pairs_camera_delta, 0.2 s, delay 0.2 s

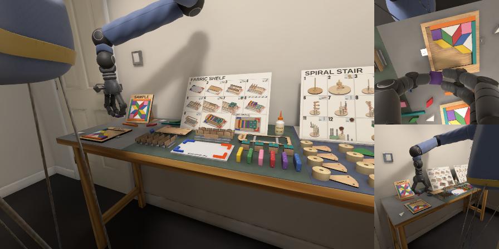R -348 -45 847, 10 95 29, -76 -11 64, 22, tips 0 -24 159, 15 20 160, -15 20 161. Camera 254, -5 -96 -26

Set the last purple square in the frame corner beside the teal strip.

position x=-82 y=+50 z=+47 rotation rx=-0.4 ry=-12.9 rz=-3.3 grip=-14 thumb thumb_x=+0 thumb_y=+5 thumb_z=-2 index index_x=+0 index_y=-4 index_z=-2 middle middle_x=+0 middle_y=-4 middle_z=-2
